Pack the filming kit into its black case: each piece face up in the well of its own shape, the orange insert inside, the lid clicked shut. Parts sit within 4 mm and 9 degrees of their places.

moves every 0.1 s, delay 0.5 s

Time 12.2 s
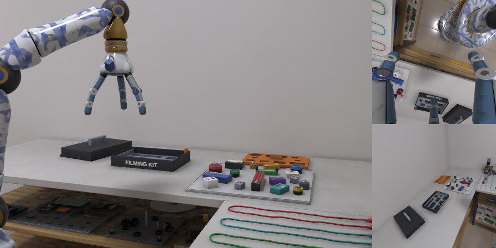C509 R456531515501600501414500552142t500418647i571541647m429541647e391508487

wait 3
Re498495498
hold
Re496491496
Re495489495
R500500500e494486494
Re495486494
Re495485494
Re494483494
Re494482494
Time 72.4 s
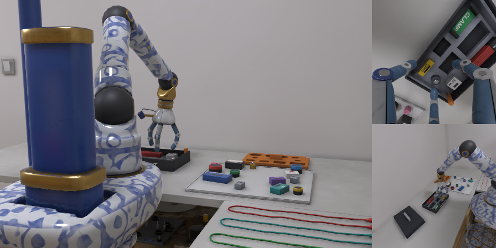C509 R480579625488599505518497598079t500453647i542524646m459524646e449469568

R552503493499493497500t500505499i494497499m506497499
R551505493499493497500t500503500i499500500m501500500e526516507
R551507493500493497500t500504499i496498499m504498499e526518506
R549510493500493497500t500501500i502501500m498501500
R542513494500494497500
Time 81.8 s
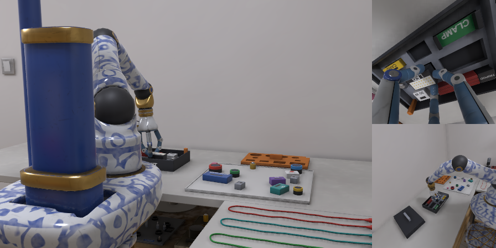C509 R464590642509600497484504599028t500470646i504502645m473516646e434485579

hold
Rt500506498m507493497
hold
hold
R501502500
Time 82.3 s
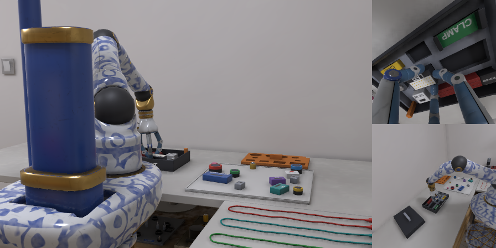C509 R465591642509600498483504599028t500470646i505503645m473516646e434485580

R501503500t500505499i497499499m505494498
Rt500502500i499500500m502498500
R501501499t500499500i501500500m499500500
Rt500499500i501500500m499501500
Rt500498500i502501500m498500500
Rt500497500m498501500
Rt500494500i506504500m495502500
Rt500492500i516509499m493503500
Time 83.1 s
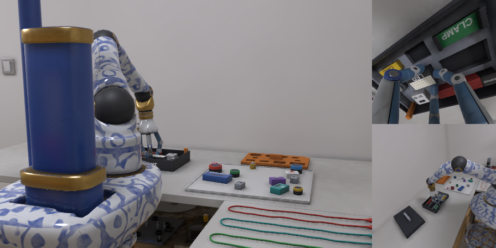C509 R465592642509600497484504599030t500470646i505503646m473517646e434486580

Rt500495500i520511500
Rt500499500i519511501m498500500
Rt500503500m501499500
Rt500504500m503498500
Rm504498500
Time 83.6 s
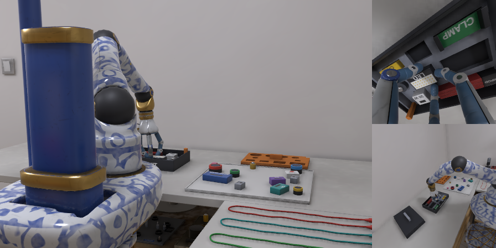C509 R465592642509600497484504599042t500463647i512507646m468519646e434486580

hold
hold
R501493499
R503485497501503500500
R513480486501514500500
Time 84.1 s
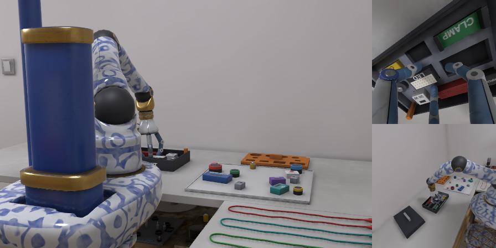C509 R465592642509600497483504599056t500464647i530517647m468519646e434486580

R523479474502525500500t500497500i503502500m497501500
R529483467502531500500t500496500e501480485
R533487464502536500500i503502500e502483486
R534491463502537500500m498501500e506486488
R535493462502538501500e508487490
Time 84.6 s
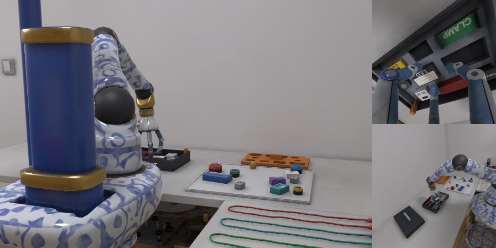C509 R467587639509600498493503600054t500465647i531518647m469518646e435481577

R535494462502538501500e508490493
R535496462501538500500
R534498462501537500500
R534499462501537501500
R535500462501537501500
